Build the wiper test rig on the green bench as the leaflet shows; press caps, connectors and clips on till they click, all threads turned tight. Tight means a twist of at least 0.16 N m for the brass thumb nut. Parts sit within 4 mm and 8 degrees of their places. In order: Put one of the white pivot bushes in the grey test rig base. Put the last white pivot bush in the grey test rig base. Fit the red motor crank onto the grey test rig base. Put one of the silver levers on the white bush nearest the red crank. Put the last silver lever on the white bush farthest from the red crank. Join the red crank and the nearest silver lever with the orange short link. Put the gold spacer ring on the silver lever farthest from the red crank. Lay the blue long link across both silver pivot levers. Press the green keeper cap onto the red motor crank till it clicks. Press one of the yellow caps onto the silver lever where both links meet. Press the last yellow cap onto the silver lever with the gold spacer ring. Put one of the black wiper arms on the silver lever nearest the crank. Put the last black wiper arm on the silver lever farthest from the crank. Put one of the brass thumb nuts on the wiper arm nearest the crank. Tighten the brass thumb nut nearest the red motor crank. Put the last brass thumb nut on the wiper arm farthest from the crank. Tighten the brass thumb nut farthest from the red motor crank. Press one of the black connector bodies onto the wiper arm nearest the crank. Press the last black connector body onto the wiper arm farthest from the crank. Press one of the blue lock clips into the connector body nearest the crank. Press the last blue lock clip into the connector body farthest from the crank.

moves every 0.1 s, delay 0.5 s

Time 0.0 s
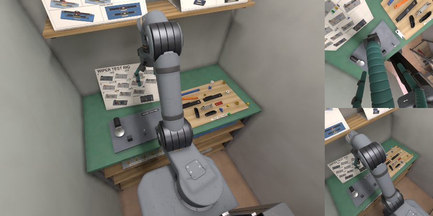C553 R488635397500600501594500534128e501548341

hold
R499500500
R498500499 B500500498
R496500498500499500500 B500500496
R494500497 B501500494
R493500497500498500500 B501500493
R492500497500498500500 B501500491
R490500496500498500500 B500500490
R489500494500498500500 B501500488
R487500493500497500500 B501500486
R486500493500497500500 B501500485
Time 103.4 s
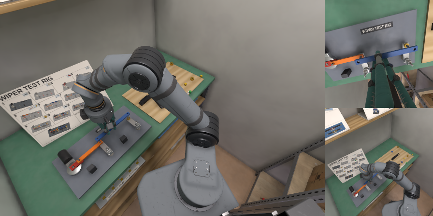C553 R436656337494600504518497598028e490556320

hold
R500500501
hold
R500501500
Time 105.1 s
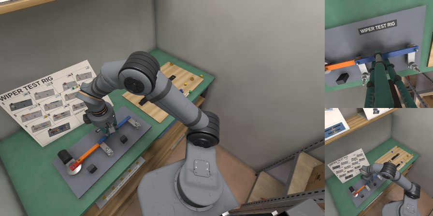C553 R435665337495600503517498598038e486560321

R506474505500504500500
R514469510499507500494
R526477519499509500500
R537489527499511500500
R543498531499512499500
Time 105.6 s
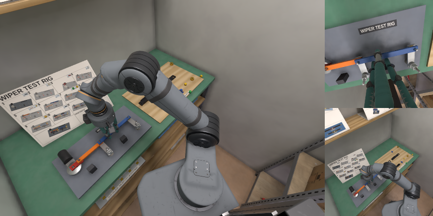C553 R435664337495600503517498598038e487559321

R543501532499512499500
R543502533499512499500
R544503532499512499500
R544503532500512499500
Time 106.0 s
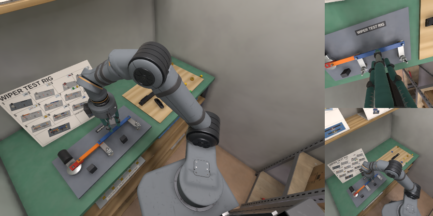C553 R444652343495600503528498596032e499552324

R544502533500511499500
R543502533500511499500
R544502533500512499500
R544502532500512499500
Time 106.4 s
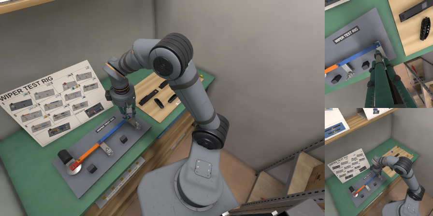C553 R460652355496600502543500590032e508551327

R544502532500511499500e523507513
R544502533500511499500
R545502533500512500500
R543502532500512500500
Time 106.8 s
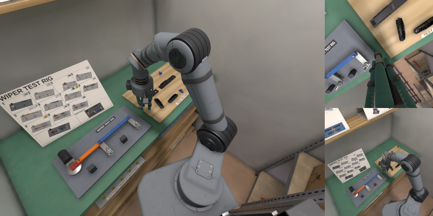C553 R480654370497600502559500581032e518550333

R543502532500511499500
R544502532500511499500
R544502533500512499500
R544502533500511499500
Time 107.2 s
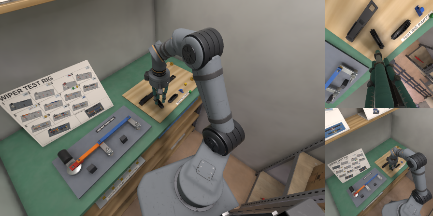C553 R502654386498600502573500568032e530553341

R543503533500511499500
R542503532501512499500
R541504530501511499500
R532512524501508499500
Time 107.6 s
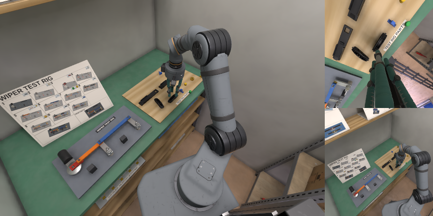C553 R522655400499600501584501554032e539557350

R522519516501505499500
R511519508501503499500
R503514503
R500507501
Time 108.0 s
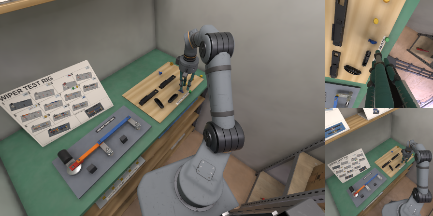C553 R538656412499600500592501540032e545563357

R499502500
hold
hold
hold
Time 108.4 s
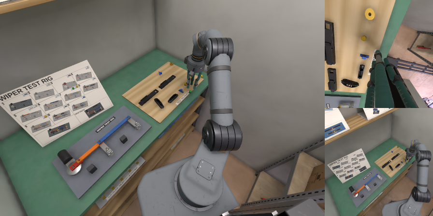C553 R549663419500600500595500532032e549570364

hold
hold
R500505499
R500511499
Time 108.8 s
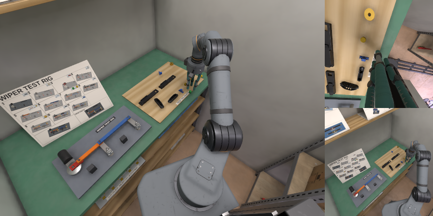C553 R549665420500600501595499532032e549571364

R499517499500500501500
R499520499e503510503
R500517499e503510502
R500511500
hold
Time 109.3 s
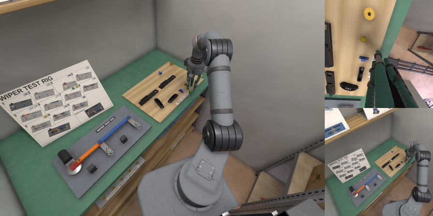C553 R549666419500600501595499532032e549571364

hold
R500500500
R501500500500500500468
hold
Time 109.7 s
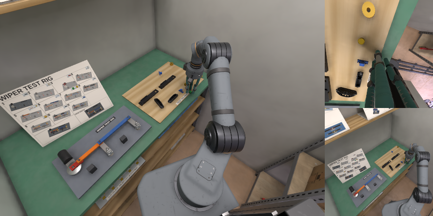C553 R549674419500600501595500531032e550575366

hold
hold
hold
hold
hold
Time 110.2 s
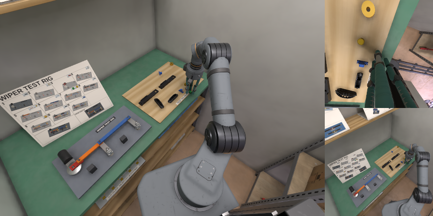C553 R549674419500600501595500531032e550575366

hold
hold
hold
R499493500
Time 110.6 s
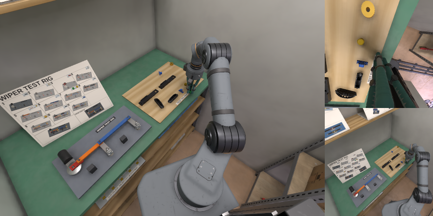C553 R549674419500600501595500531017e550575366

R498484499500499500500
R492474493500496500500
R484468486500492500500
R473474477499489500500
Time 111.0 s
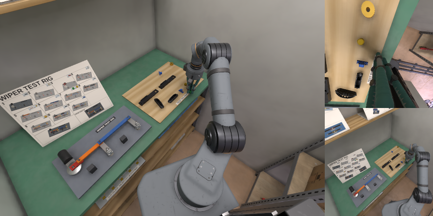C553 R549674419500600501595500531016e550575366

R464485470499487499500
R459492467499486499500
R458494466499487500500
R459495465499488501500
